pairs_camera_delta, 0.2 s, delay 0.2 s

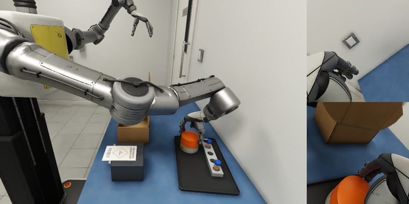R 167 156 708, -3 92 39, -62 -32 72, 72, tips 12 7 134, 26 96 135, 7 95 135, -11 43 67. L -80 -456 1079, -4 92 40, -100 -3 -4, 104, tips 9 10 133, 25 -112 135, 6 -113 135, -11 -113 131. Base. Camera 480, 4 -92 -40

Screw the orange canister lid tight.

R: position x=-2 y=+6 z=+0 rotation rx=-1.9 ry=+45.1 rz=+19.2 grip=-15 thumb thumb_x=+2 thumb_y=+35 thumb_z=-5 index index_x=-2 index_y=-17 index_z=+0 middle middle_x=+0 middle_y=-17 middle_z=-2 ring ring_x=+0 ring_y=+1 ring_z=-4 | L: position x=+0 y=+0 z=+0 rotation rx=+0.1 ry=+0.0 rz=+0.0 | base forward=+0 left=+0 turn_left=+0.0
